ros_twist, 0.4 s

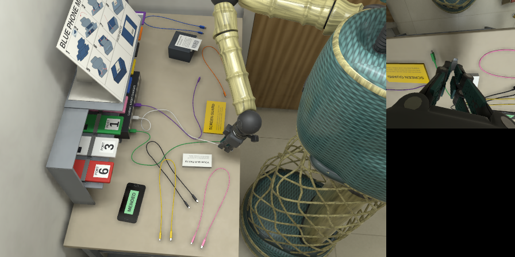R 397 162 66, 31 1 -95, -3 100 0, 11. Base. Camera 181 882 1396, 24 -47 -85, -89 -45 0

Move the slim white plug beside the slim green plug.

twist: {linear: {x: -0.009, y: -0.002, z: -0.073}, angular: {x: 0.00, y: 0.00, z: -0.03}}
gripper: {position: 0.000}
cmd_vel: {linear: {x: 0.000, y: 0.000}, angular: {z: 0.000}}
